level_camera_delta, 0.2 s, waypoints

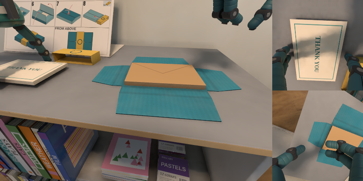R 193 24 273, -6 100 -1, -95 -6 -29, 44, tips 0 -37 136, 12 24 131, -12 24 131. L -273 116 299, 0 100 -1, 20 1 98, 126, tips 0 75 145, 12 -74 147, -12 -74 147. Base. Head 11 32. Camera 192, 0 52 85, 100 0 0

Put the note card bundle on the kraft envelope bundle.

R530493496499529502488t500509494i500495500m500495500 L500501500t500500500i500500500m500500500 B500500500
